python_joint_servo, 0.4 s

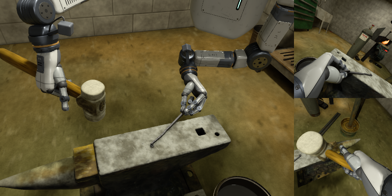R joints 74 37 -64 44 83 -78 13, 558 -256 115, -42 32 -85, 90 0 -44, 0, tips 64 97 78, 21 33 77, 5 30 64, -11 29 57, -27 33 62. L joints -3 1 -65 89 -74 -97 170, 357 16 11, 91 -10 -40, -12 -99 -2, 0, tips 14 -41 124, 24 -52 126, 5 -53 125, -10 -40 59, -21 -40 54. Torso joints 486. Camera 850 93 539, -64 -29 -71, -47 88 6
right.servo_j([1.284, 0.639, -1.111, 0.767, 1.454, -1.367, 0.223])
right.gripper.move(0.000)
right.move_thumb(0.064, 0.097, 0.078)
right.move_index(0.021, 0.033, 0.077)
right.move_middle(0.005, 0.030, 0.064)
right.move_ring(-0.011, 0.029, 0.057)
right.move_little(-0.027, 0.033, 0.062)
left.servo_j([-0.052, 0.010, -1.142, 1.546, -1.289, -1.690, 2.966])
left.gripper.move(0.000)
left.move_thumb(0.014, -0.041, 0.124)
left.move_index(0.024, -0.052, 0.126)
left.move_middle(0.005, -0.053, 0.125)
left.move_ring(-0.010, -0.040, 0.059)
left.move_little(-0.021, -0.040, 0.054)
torso.move(0.486)

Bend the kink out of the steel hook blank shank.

right.servo_j([1.278, 0.656, -1.093, 0.780, 1.479, -1.362, 0.214])
right.move_thumb(0.064, 0.096, 0.079)
right.move_index(0.022, 0.031, 0.066)
right.move_middle(0.006, 0.033, 0.057)
right.move_ring(-0.012, 0.032, 0.051)
right.move_little(-0.027, 0.034, 0.059)
left.servo_j([-0.029, 0.004, -1.178, 1.507, -1.377, -1.746, 2.836])
left.move_thumb(0.020, -0.072, 0.108)
left.move_index(0.019, -0.035, 0.118)
left.move_middle(0.005, -0.038, 0.116)
left.move_ring(-0.010, -0.041, 0.057)
left.move_little(-0.021, -0.041, 0.052)
